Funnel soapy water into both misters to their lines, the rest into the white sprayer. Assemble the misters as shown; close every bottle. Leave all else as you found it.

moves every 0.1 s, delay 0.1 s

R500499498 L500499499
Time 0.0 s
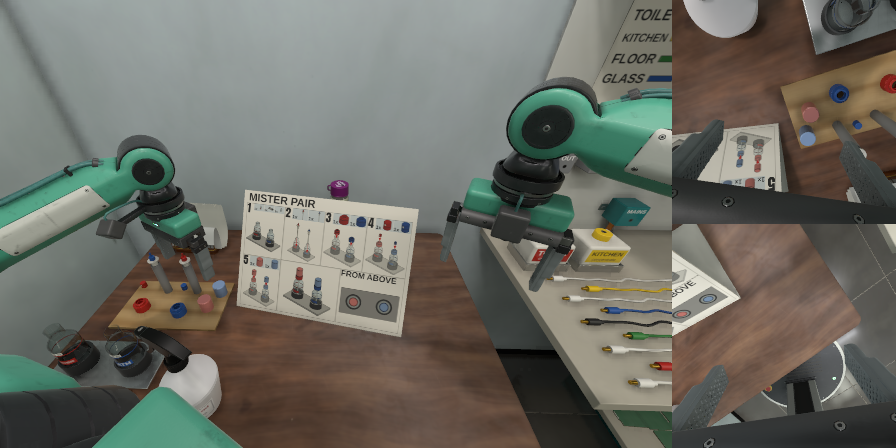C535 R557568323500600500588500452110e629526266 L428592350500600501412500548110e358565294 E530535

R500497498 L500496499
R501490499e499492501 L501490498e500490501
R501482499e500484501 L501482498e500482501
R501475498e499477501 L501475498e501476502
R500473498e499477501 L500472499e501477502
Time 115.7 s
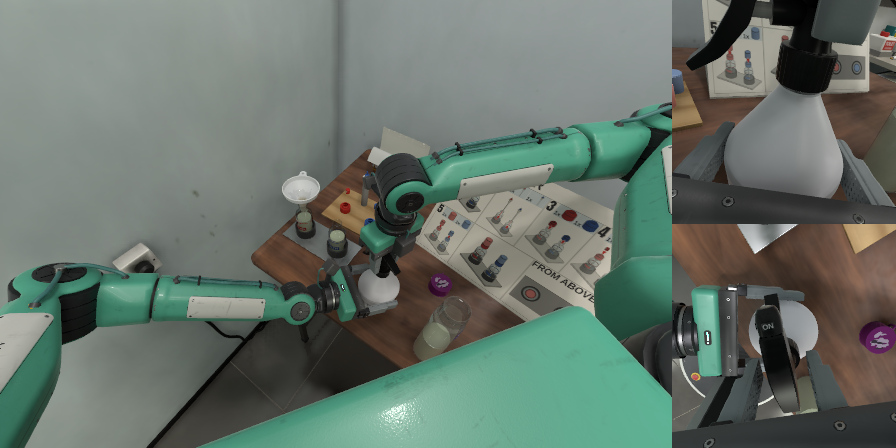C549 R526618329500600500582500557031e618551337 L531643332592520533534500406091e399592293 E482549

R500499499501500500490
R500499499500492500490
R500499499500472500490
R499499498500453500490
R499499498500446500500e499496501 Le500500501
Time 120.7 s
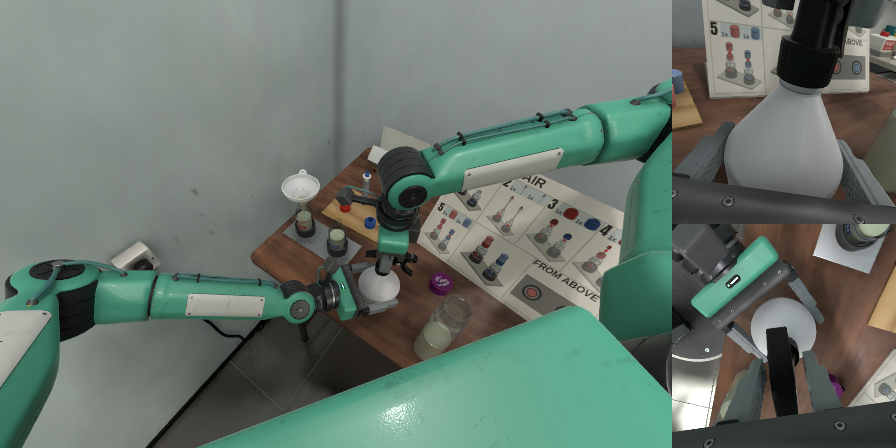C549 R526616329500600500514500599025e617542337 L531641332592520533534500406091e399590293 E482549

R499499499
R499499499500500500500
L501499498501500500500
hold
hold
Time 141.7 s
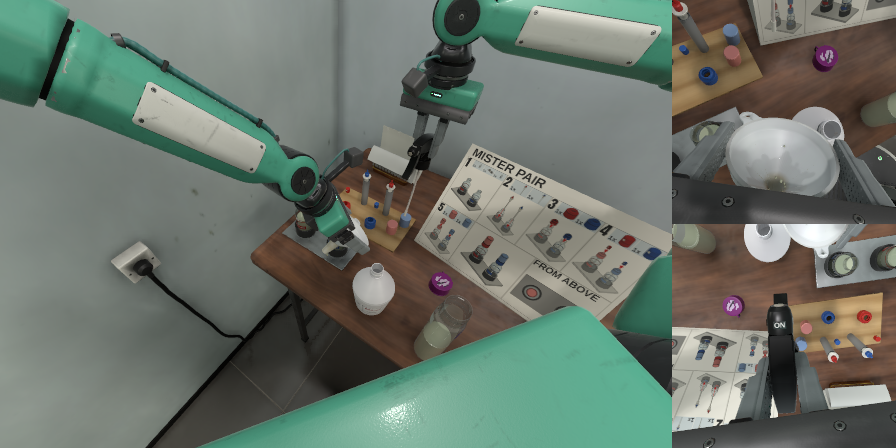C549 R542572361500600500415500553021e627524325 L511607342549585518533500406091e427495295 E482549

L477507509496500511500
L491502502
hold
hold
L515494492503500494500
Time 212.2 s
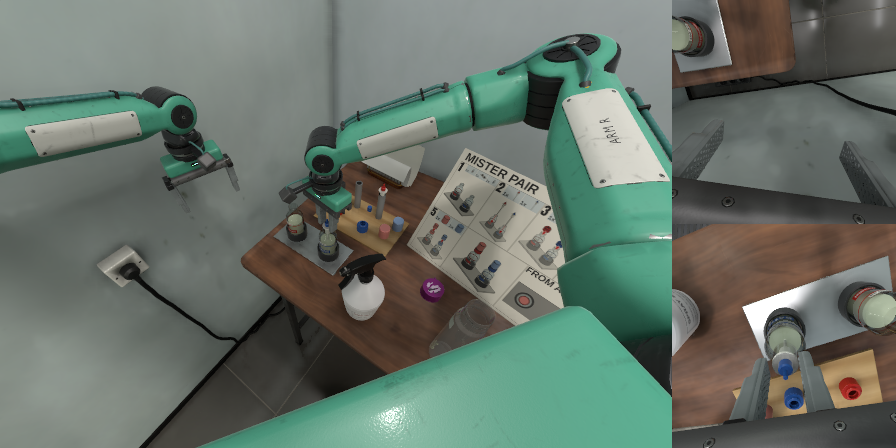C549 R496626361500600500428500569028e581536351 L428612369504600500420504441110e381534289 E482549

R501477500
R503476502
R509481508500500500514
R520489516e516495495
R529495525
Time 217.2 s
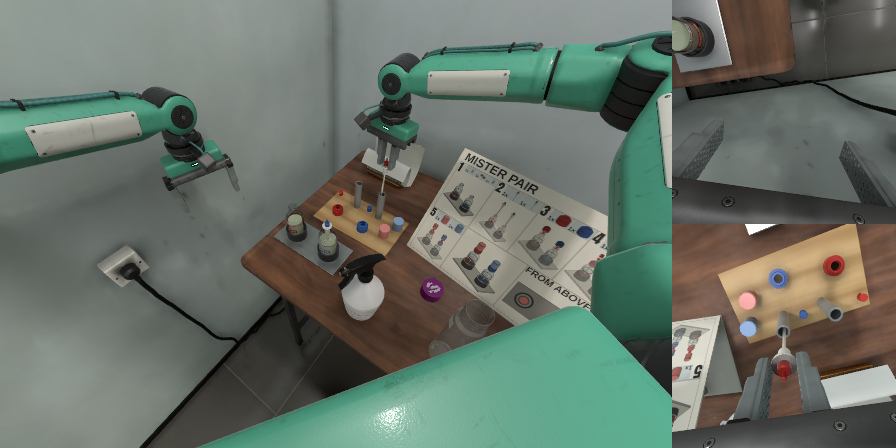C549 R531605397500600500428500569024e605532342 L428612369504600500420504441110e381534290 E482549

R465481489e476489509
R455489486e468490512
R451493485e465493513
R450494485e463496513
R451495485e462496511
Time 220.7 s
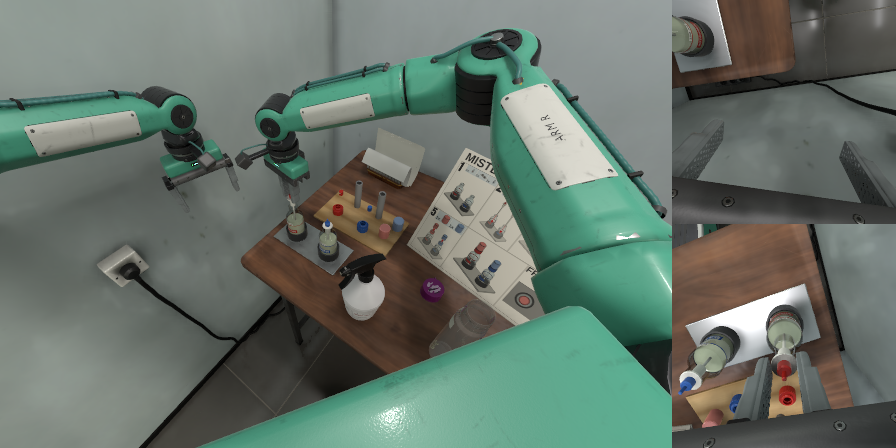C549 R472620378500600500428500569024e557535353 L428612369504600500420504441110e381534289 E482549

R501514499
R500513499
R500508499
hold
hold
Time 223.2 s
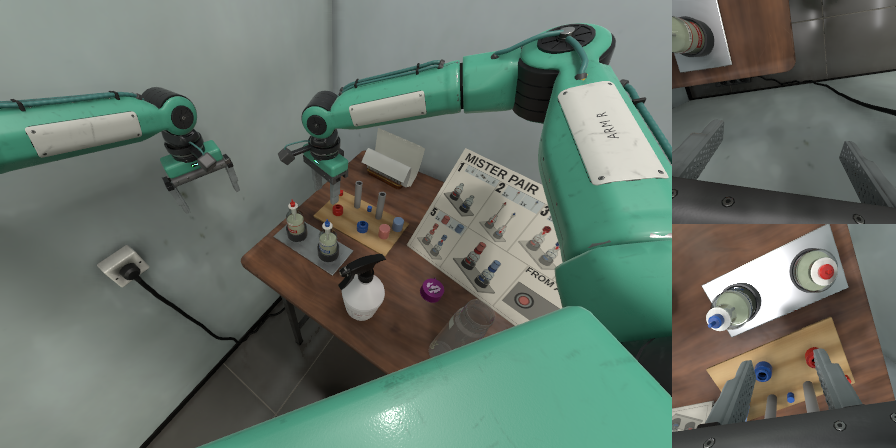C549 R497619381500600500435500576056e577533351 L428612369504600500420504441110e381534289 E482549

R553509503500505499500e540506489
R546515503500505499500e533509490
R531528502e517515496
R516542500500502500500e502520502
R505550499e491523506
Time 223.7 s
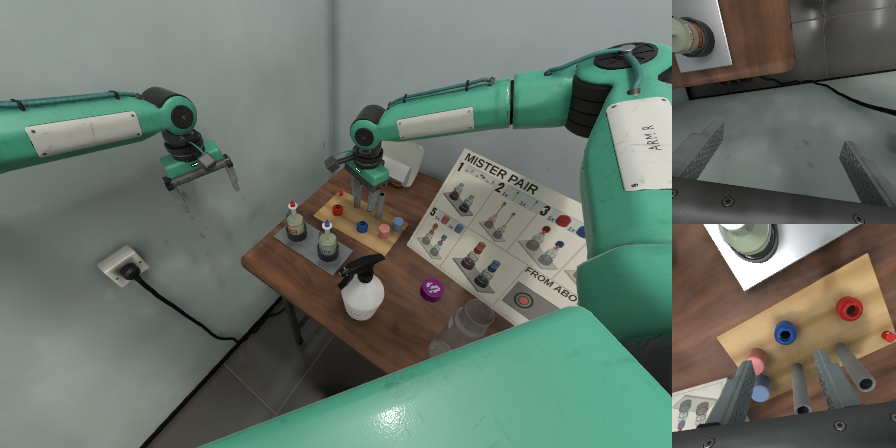C549 R519629383500600500441500581056e596537347 L428612369504600500420504441110e380534290 E482549

R501547499
R500528498
hold
hold
hold
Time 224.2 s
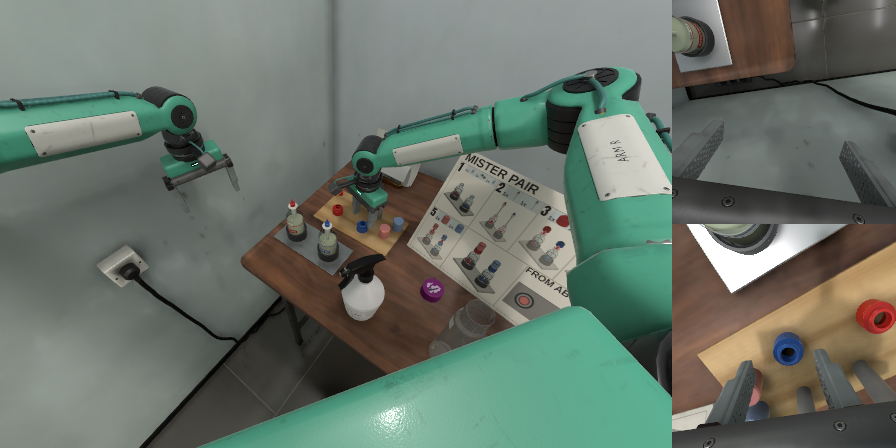C549 R520644383500600500442500581056e594545348 L428612369504600500420504441110e381534289 E482549

hold
hold
R499499500
hold
R499499499
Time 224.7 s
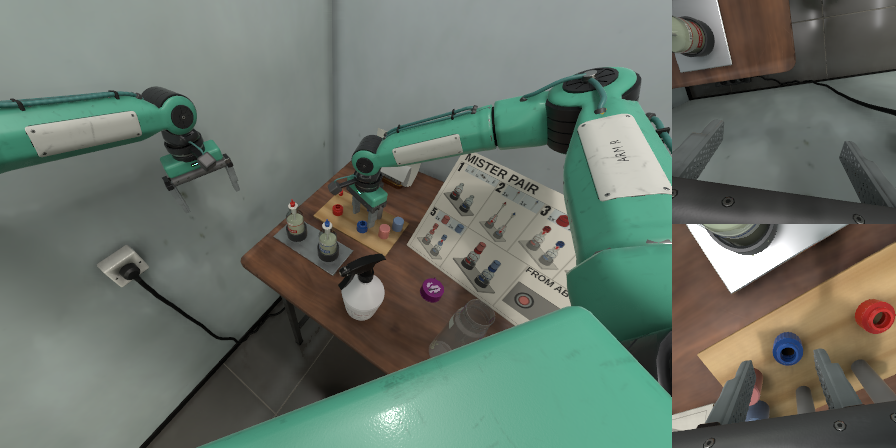C549 R519644384500600500442500581056e594545348 L428612369504600500420504441110e381534289 E482549

hold
hold
hold
hold
hold
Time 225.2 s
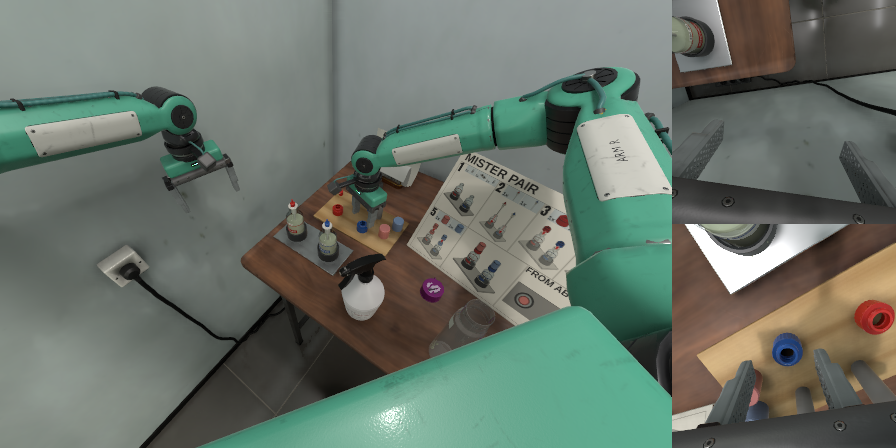C549 R519644383500600500442500581056e594545349 L428612369504600500420504441110e381534289 E482549

R500512501
R500525503
R500530502500499499500
R500523501
R500513499
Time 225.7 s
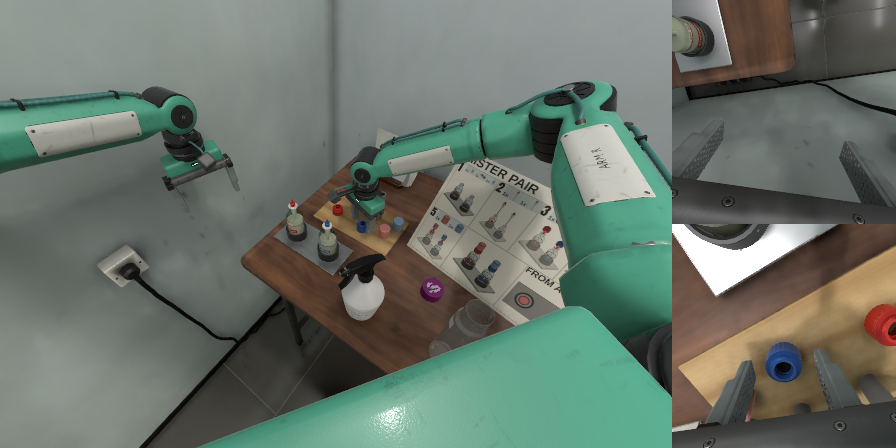C549 R519654385500600500441501581056e591550349 L428612369504600500420504441110e381534289 E482549

R500505498501500500460
R500500499501500500460
R500499499500500500460
R500499499500500500467
R499497499 L502501498500498498462
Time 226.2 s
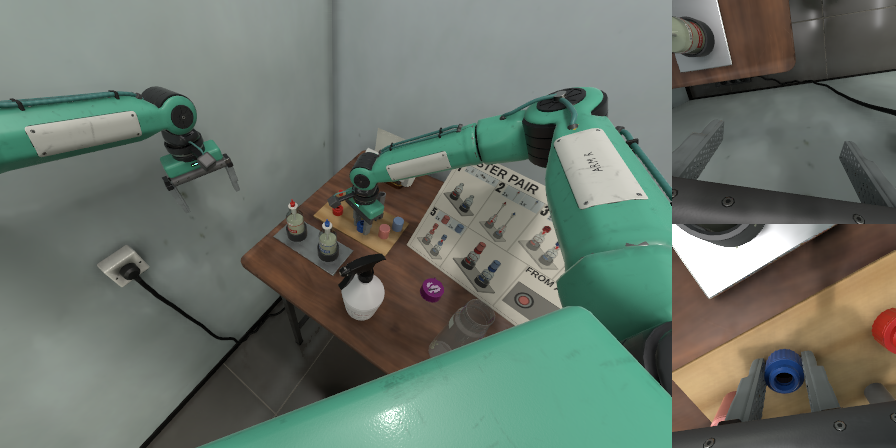C549 R519657385500600500441500581033e590552350 L428612369504600500420504441110e381534289 E482549

R498486498e498491501 L516507493499490489500
R496473496 L530515487498482479500
R490462490500494500500 L537518484498477474500
R483458484500488500500 L537518485498476473500
R479456480500486500500e496477500 L538518486498476472500e482535485
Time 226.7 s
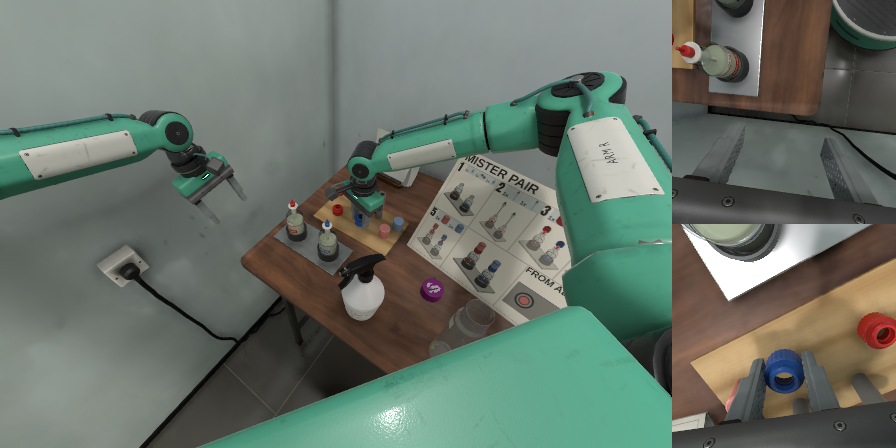C549 R516645382500600501436500577033e592547349 L440618364533594503442523422072e376542286 E482549

R478456479499486500500e492478501 L537517486497476472500
R477454479499485500500e490478501 L538517487497476472500
R477455478499485500500e491480500 L537516488498476472500
R477454478500485500500e489480500 L537516488498476472500
R478456479500485500500e488481500 L535515488498476473500
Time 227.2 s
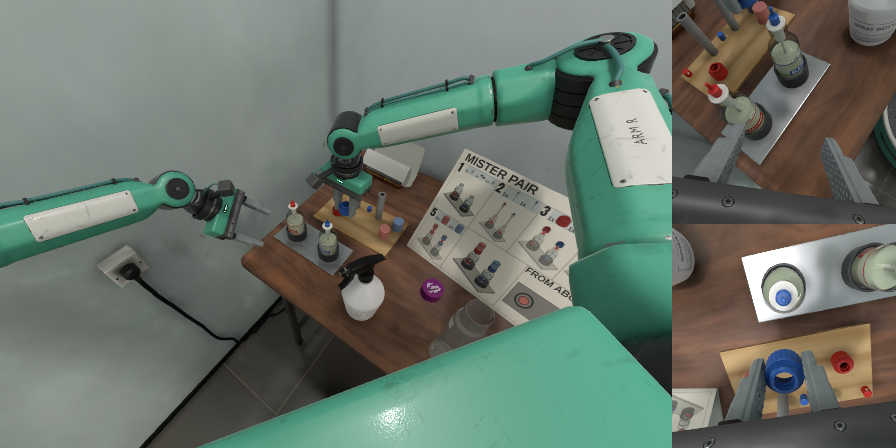C549 R505622371500600500418500558033e590535349 L459627359569569522495535407072e367560277 E482549

R477458479500485500500e487481500 L535515488497475472500
R480467481500486500500e487484500 L534514489498476472500
R486491486500491500500 L533515489498476472500
R492515492499496500500 L532514489498476473500
R498519496 L532515489497476473500
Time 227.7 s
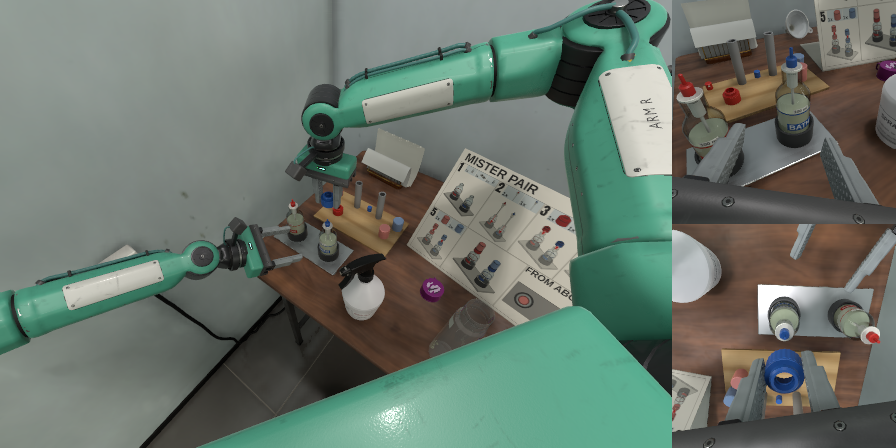C549 R496609362501600501408500538033e584526349 L477635354578532554550520416072e367584268 E482549

R500508499 L529513490498478475500e531577465
L518508492499485483500e524553474
L507502496e512522488
Le503505498
hold
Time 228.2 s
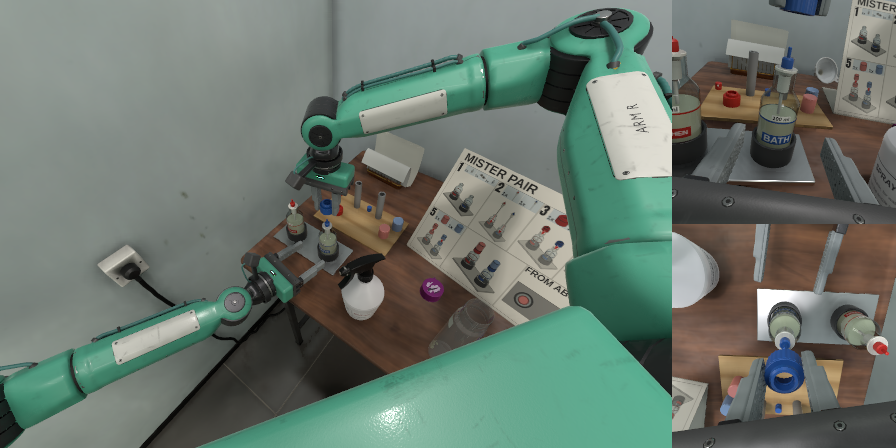C549 R495613362500600500407500538033e583529350 L485640351568512572573500432072e377611257 E482549

hold
hold
hold
L501498499
R501499498
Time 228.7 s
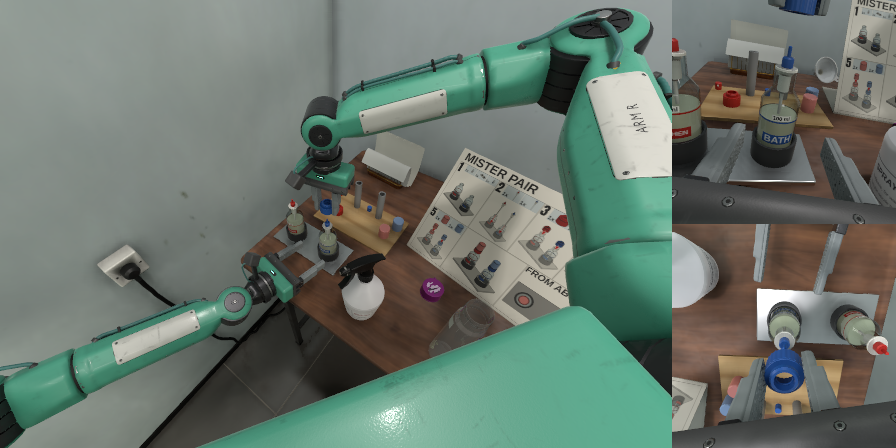C549 R496613362500600500407500538033e583529350 L485640351568512572573500431072e377611256 E482549

L500498499
hold
hold
hold
hold
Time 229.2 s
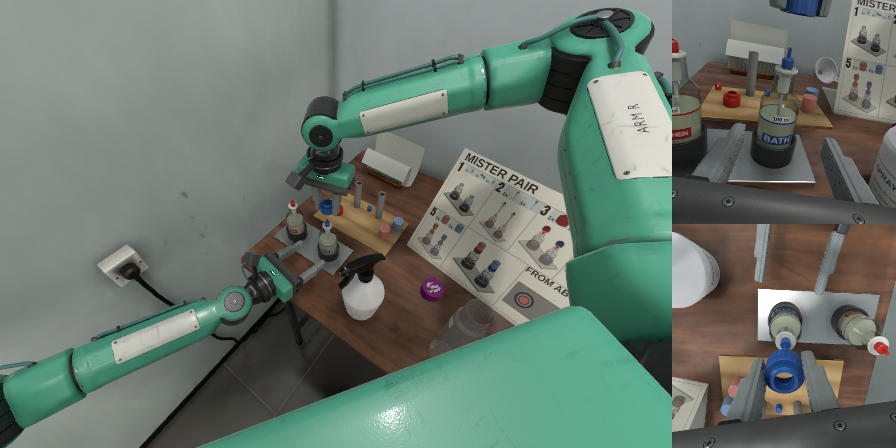C549 R496613362500600500407500538033e583529350 L485640351568512572573500431072e377611257 E482549

hold
hold
hold
hold
hold
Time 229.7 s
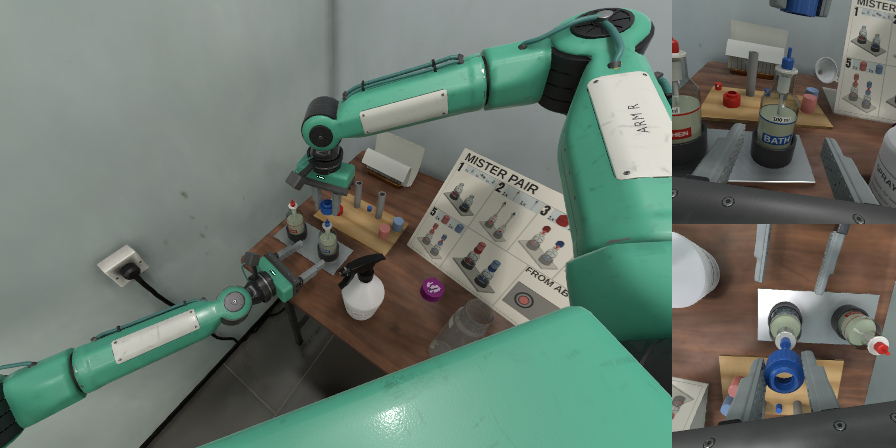C549 R496613362500600500407500538033e583529350 L485640351568512572573500431072e377611257 E482549

hold
hold
hold
hold
hold
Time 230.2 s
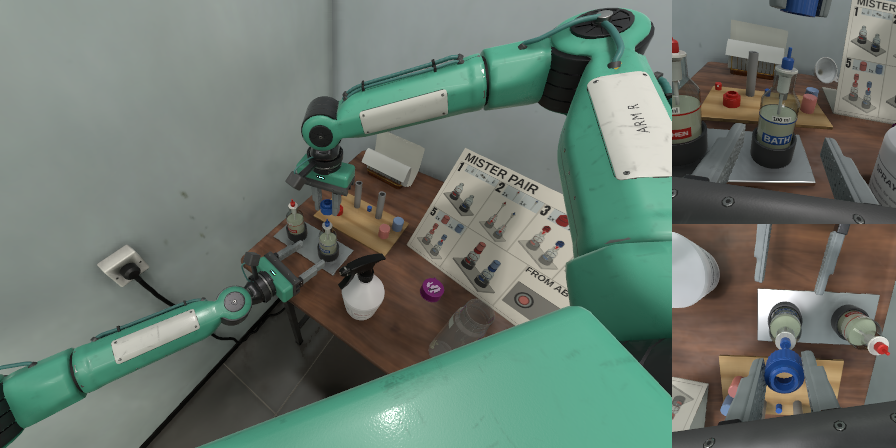C549 R496613362500600500407500538033e583529350 L485640351568512572573500431072e377611257 E482549

hold
hold
hold
hold
hold
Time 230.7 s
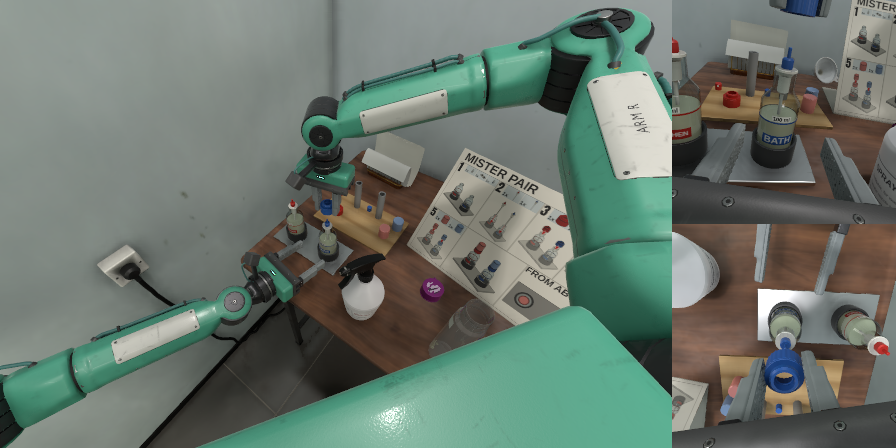C549 R496613362500600500407500538033e583529350 L485640351568512572573500431072e377611257 E482549

L507500509
L514502519
L518502523
L518502522
L518502521
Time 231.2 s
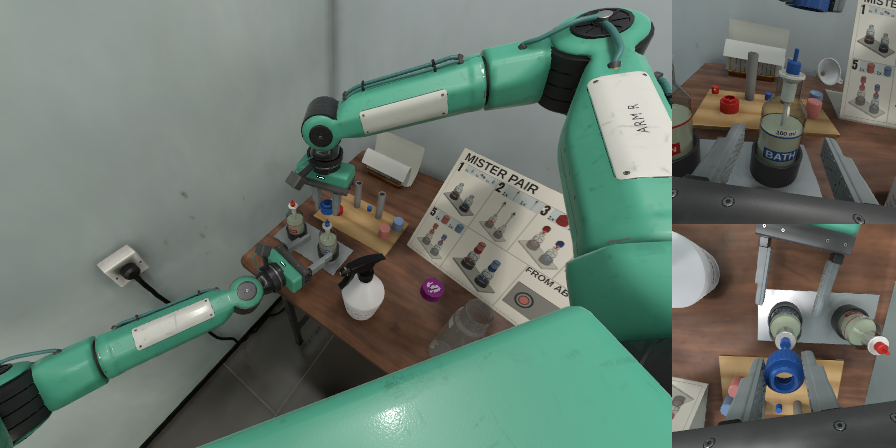C549 R496613362500600500407501538033e583529350 L491641359568512572573500431072e382613261 E482549

L519502519
L517502515
L513501512
L508501507
hold
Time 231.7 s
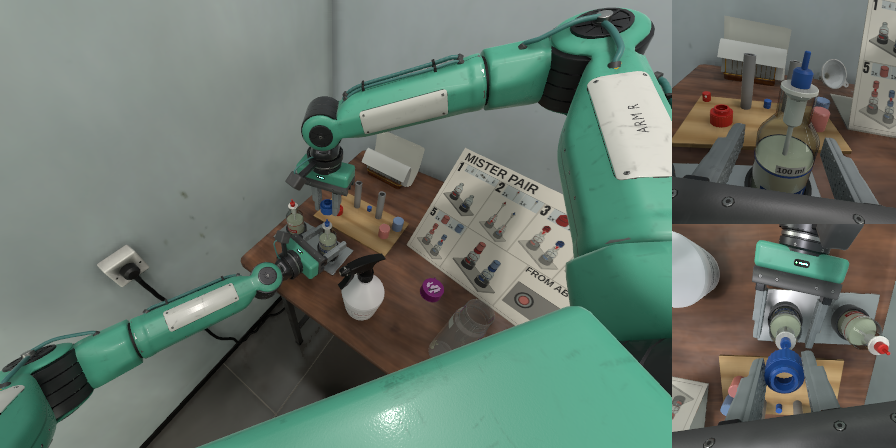C549 R496613362500600500407500538033e583529350 L499643368568512572573500431072e392615269 E482549

L500499500
L500498499500500500460
L500499499500500500460
L500499499500500500460
L500499499500500500490
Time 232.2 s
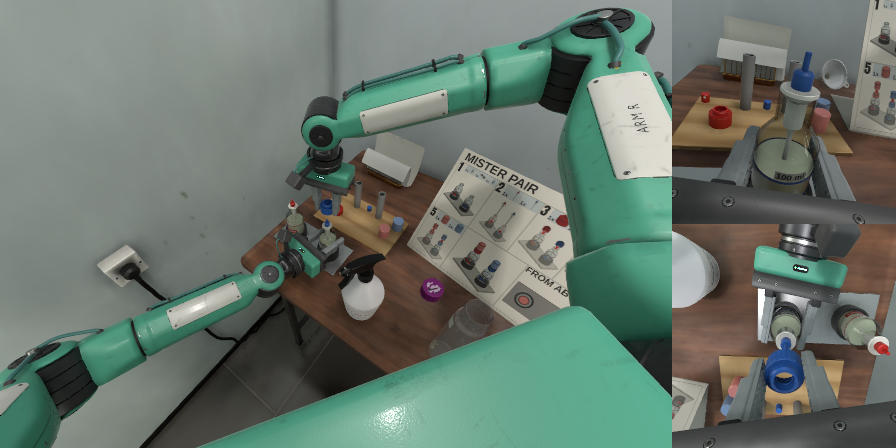C549 R496613362500600500407500538033e583529350 L499643368568512572573500431045e393615270 E482549

R500499499 L500499499500500500490
L500499499500500500490
hold
hold
hold
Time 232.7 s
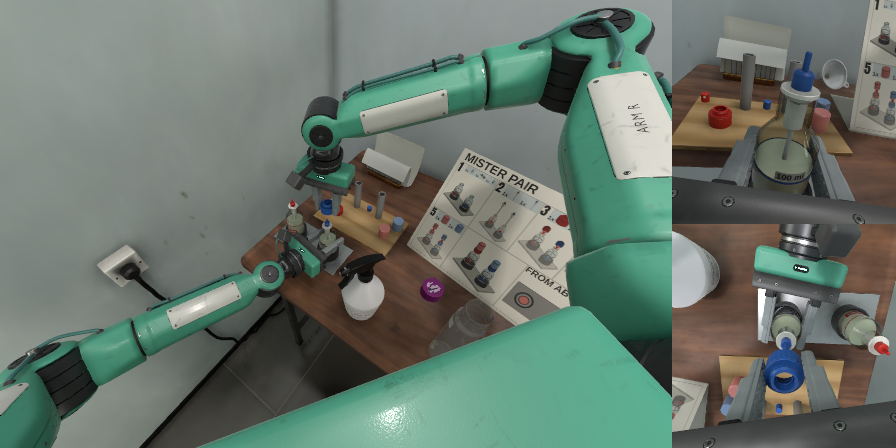C549 R496613362500600500407500538033e583529350 L499643368568512572573500431045e393615270 E482549

hold
hold
hold
R500501499
R499514498
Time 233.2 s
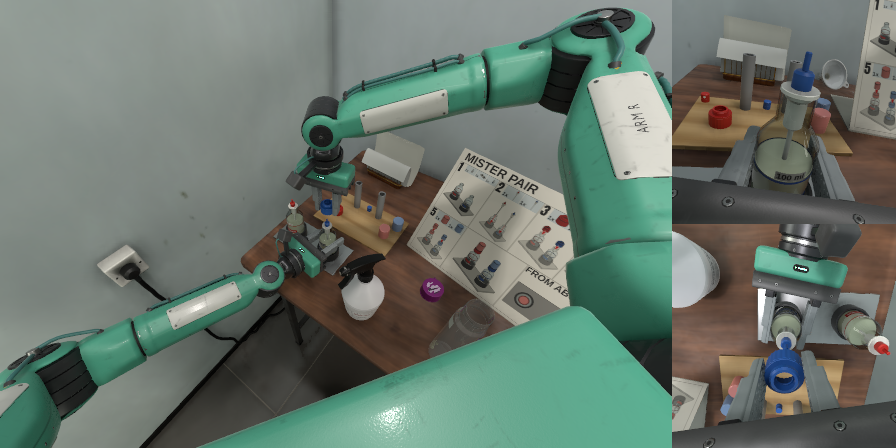C549 R496613362500600500407500538033e583529350 L499643368568512572573500431045e393615270 E482549

R498527498
R498530498e491514505
R499525498
R500517499
R500512499
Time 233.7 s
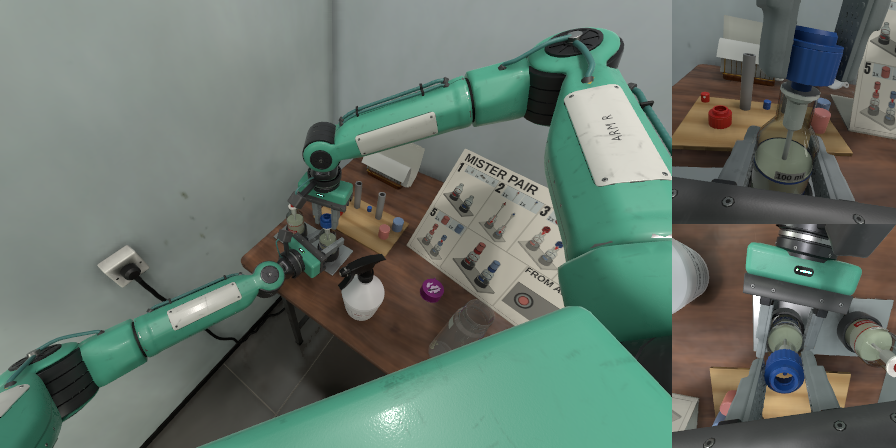C549 R495625361500600500407501538033e580534351 L499643368568512572573500431045e393616270 E482549

R500508499
R500507499
hold
hold
R500500498
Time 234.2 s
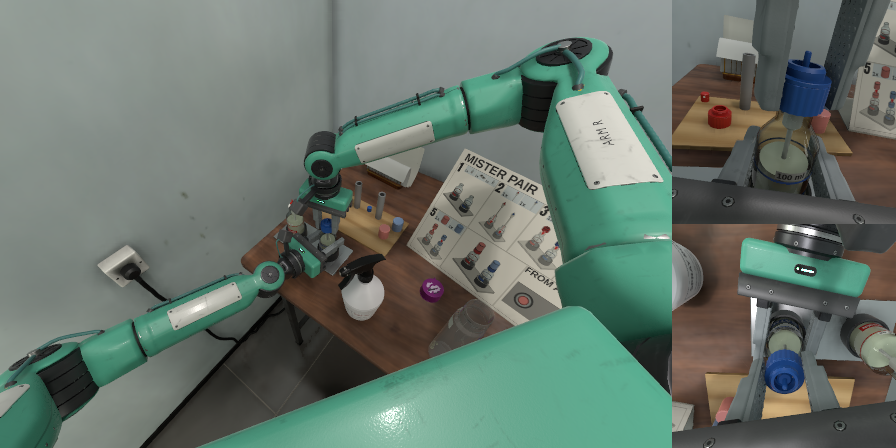C549 R495629362500600500408500538033e580537352 L499643368568512572573499431045e393615270 E482549

hold
hold
R500501499500522500500
R500502499500545500500e496500501
R500502499500556500500 Le500498502
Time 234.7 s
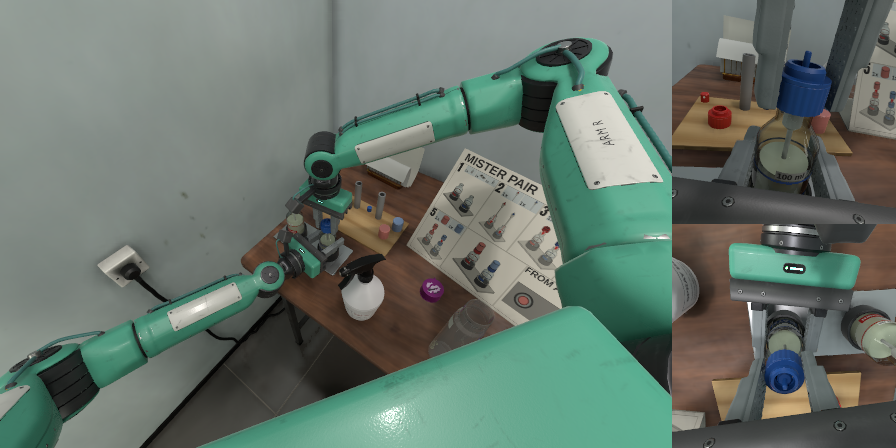C549 R495629362500600500417500556033e580537352 L499643368568512572573500431045e393616270 E482549

R501502498500557500500
R501502498500557500500e497498500
R501502498500557500500
R501502498500557499500
R501502497500557499500e495500501
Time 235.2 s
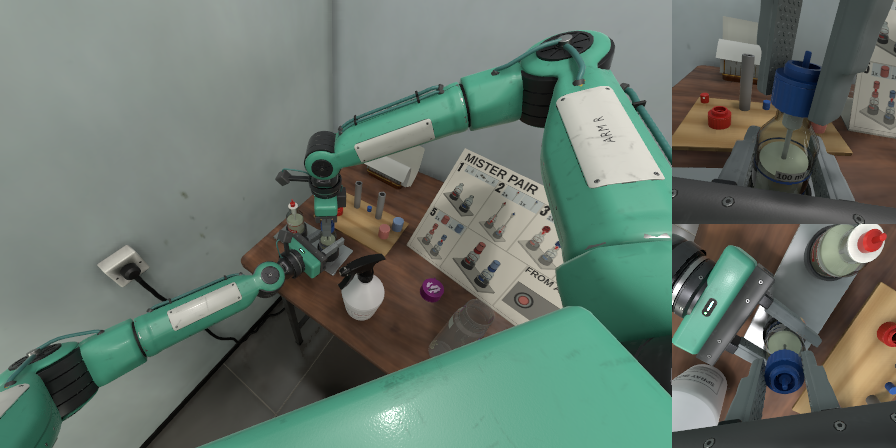C549 R495629362500600500504500600033e579535352 L500643368568512572573501431045e393615270 E482549

R501502497499557500500e496496500
R501502497499557500500
R501502497499557499500
R501502496499557499500e496499501
R500502496500557500500e494497501
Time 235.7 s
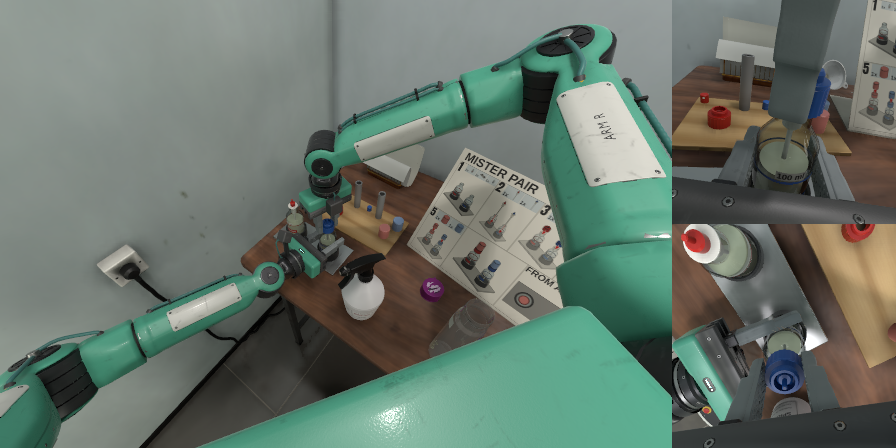C549 R495629362500600500587500549033e578534352 L499643368568511572573500431045e393616270 E482549

R500502496500558500500e496496500
R500502496499557500500e496497500
R500502496499557500500e495500501
R499502496499557500500e495499501
R499502496499558500500e494499501
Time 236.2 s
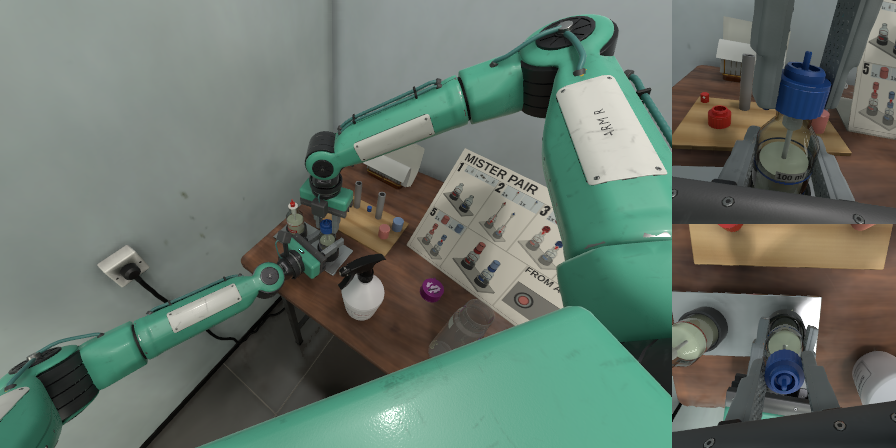C549 R495629362500600501587500451033e577531351 L499643368568511572573500431045e393617269 E482549

R499502496499557500500e495496500
R499502496499554500514
R499501497499534500500
R499500499500514500500
hold
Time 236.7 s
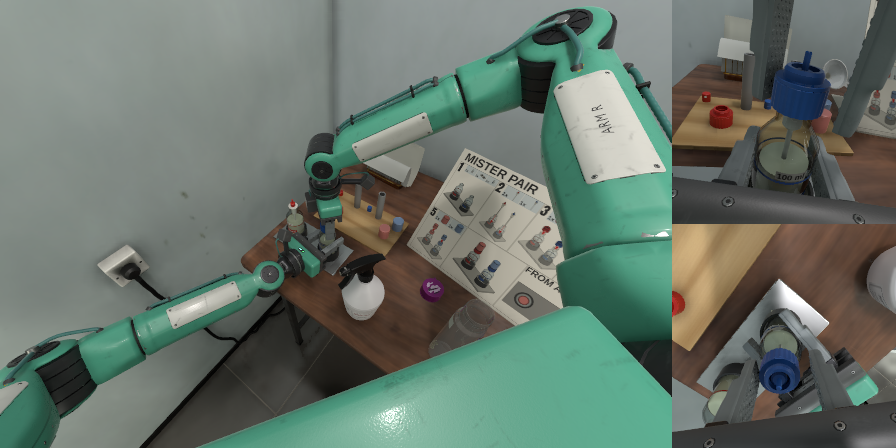C549 R495630361500600500525500403047e576529351 L499643369568512572573500431045e393614271 E482549

R500498498500496500500 L500499498
R500498499500477500500
R500499499500457500500e501505501
R500500499500446500500
R500499499500444500500e501506501
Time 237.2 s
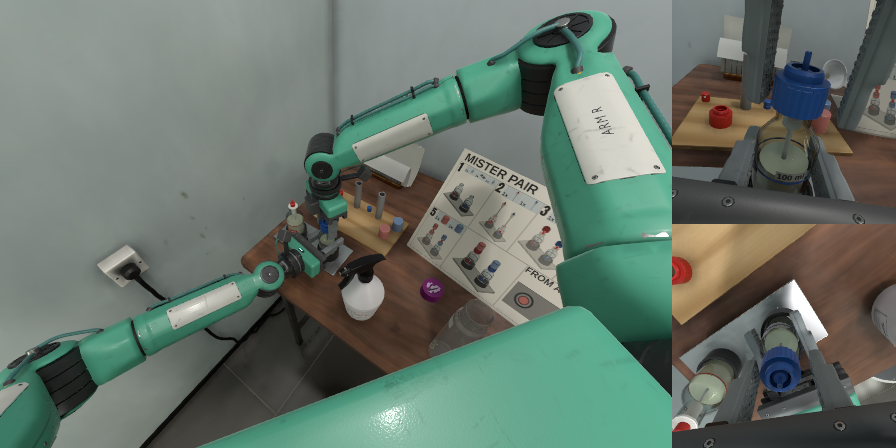C549 R495630361500600500560500420047e576530351 L499643368568512572573500431045e393615270 E482549

R500499499500444500500
R500499499500444500500e500506501
R500500499500444500500
R500499499500444500500e499506501
R500499499500444500500
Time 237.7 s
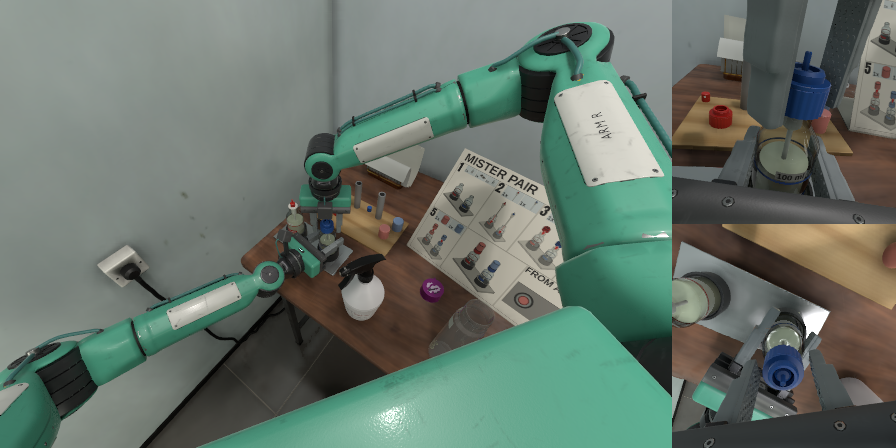C549 R495630361500600500600500509047e577533352 L499643368568512572573499431045e393615270 E482549

R500499499500444500500e499504501
R500500499500444500500
R500499499500444500500e498504501
R500499499500443500500
R500499499500444500500e500502500
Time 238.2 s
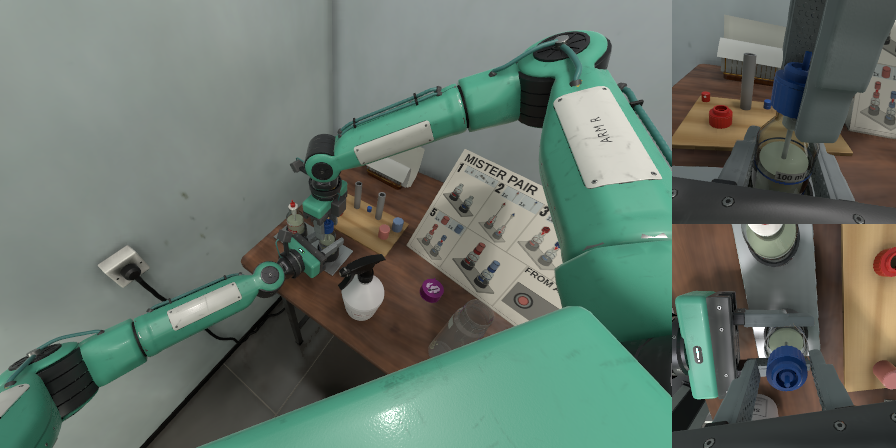C549 R495630361500600500545500590047e578535352 L499643368568512572573499431045e393615270 E482549

R500500499500445500500
R500499499500444500500
R500499499500444500500e499505501
R500499499500443500500
R500499499501444500500e498503501
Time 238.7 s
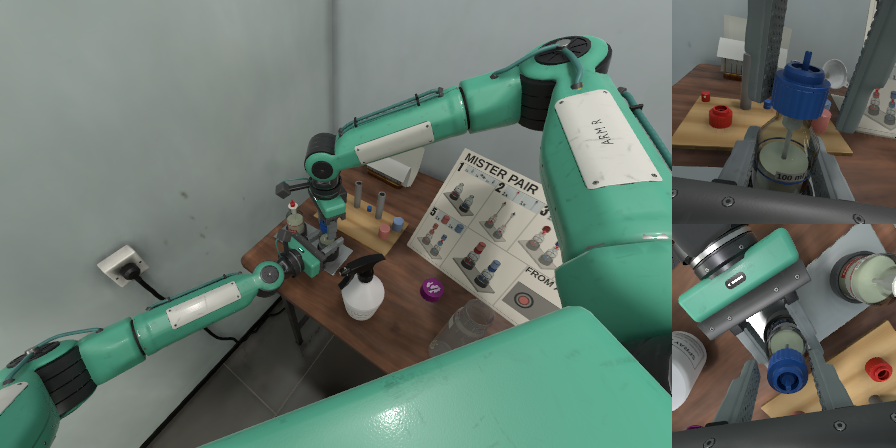C549 R495630361500600500448500585047e579537352 L499643368568512572573499431045e393615270 E482549

R500499499500445500500
R500499499500444500500e500501500
R500500499500443500500
R500499499500444500500e500501500
R500498499500444500500
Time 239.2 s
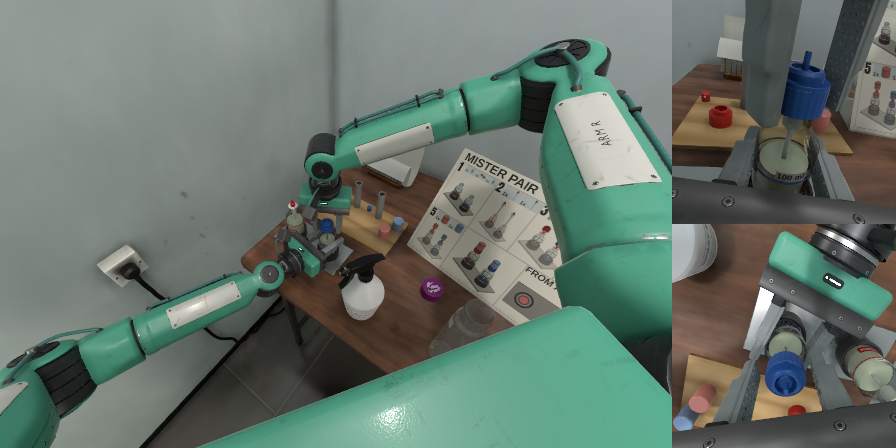C549 R495630361500600500400500501047e580538352 L499643368568512572573499431045e393614271 E482549

R500499499500444500500
R500499499500447500460e500504501
R500500499500467500460
R499499499500487501465
hold
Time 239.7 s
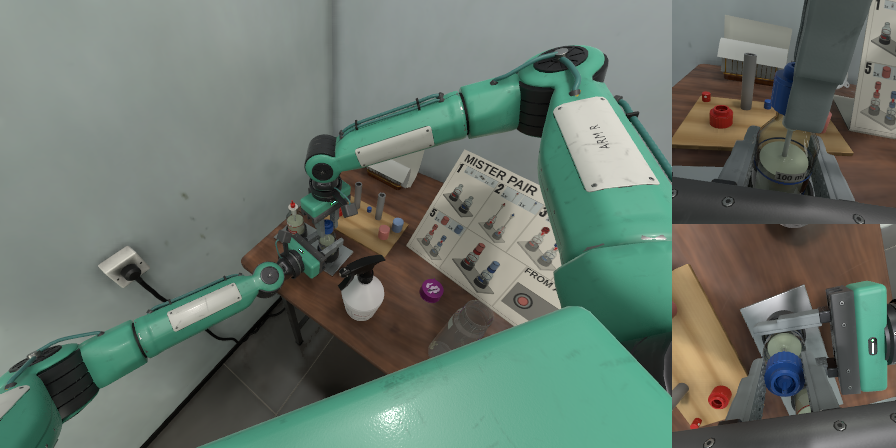C549 R495631362500600500429500429033e580540352 L499644368568512572573500431045e393616269 E482549

hold
hold
hold
R499499498500525501500e498499500
R499499498500549501500
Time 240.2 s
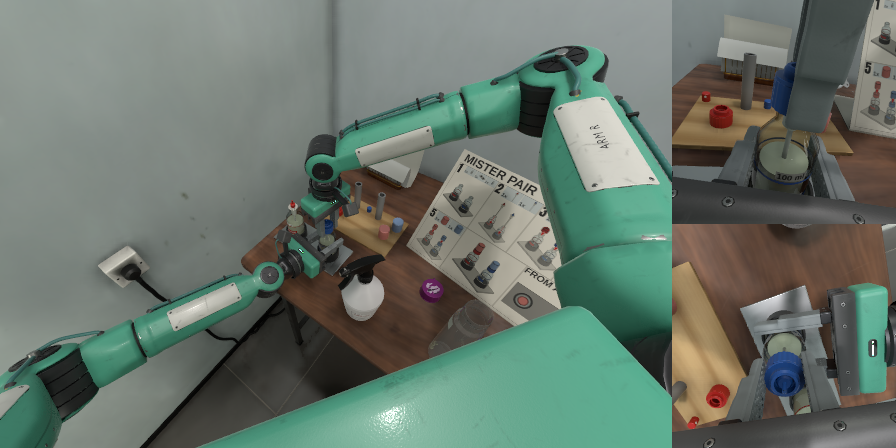C549 R495630362500600500428500431033e580540352 L499644368568512572573499431045e393616270 E482549

R499499499500560500500e498498500
R499499499500561500500
R500499499501561500500e495499501
R500499499501560499500
R501499499500561499500e497497500
